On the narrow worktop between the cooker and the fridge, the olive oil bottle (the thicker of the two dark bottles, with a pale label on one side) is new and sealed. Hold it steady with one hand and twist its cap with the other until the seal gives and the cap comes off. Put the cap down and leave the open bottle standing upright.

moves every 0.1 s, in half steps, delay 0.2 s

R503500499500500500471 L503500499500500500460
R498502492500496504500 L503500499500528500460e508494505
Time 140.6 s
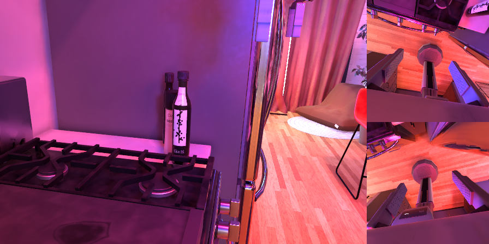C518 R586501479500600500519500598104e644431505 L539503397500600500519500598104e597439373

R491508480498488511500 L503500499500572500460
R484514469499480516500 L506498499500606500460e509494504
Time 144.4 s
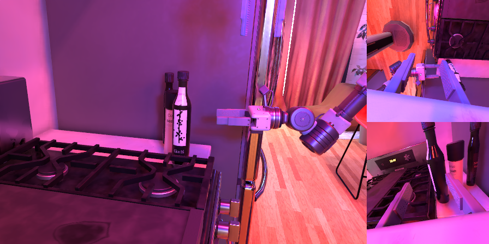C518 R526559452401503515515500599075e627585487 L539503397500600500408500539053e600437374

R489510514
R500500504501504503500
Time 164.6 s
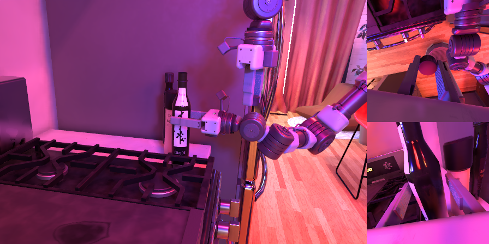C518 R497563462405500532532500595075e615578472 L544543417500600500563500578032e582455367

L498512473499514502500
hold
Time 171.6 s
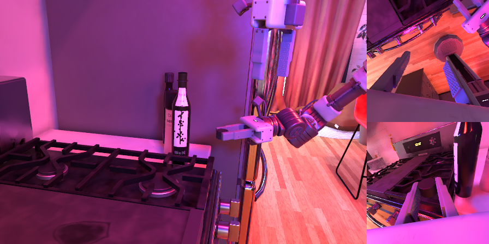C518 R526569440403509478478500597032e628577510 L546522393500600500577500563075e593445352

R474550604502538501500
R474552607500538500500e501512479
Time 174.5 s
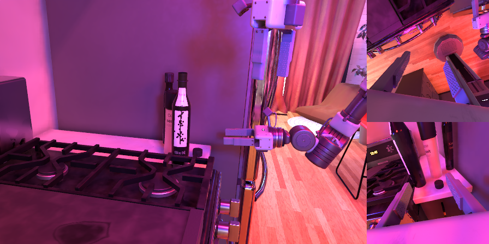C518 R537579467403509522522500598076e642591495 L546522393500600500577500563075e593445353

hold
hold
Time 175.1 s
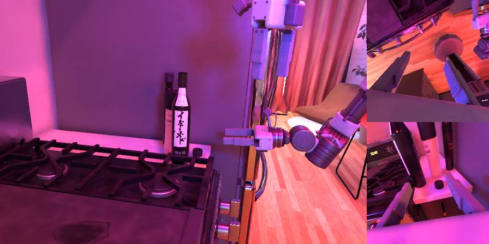C518 R537579467403509522522500598076e642591495 L546522393500600500577500563075e593445352

hold
hold
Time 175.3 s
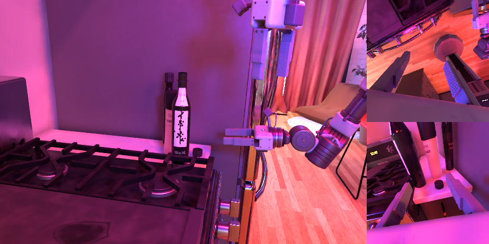C518 R537579467403509522522500598076e642591495 L546522393500600500577500563075e593445352

hold
hold
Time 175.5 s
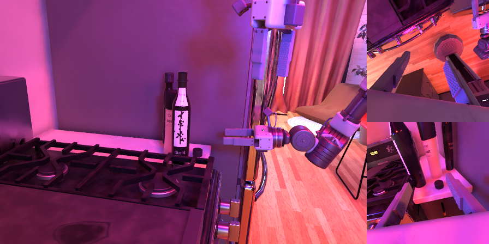C518 R537579467403509522522500598076e642591495 L546522393500600500577500563075e593445352

done
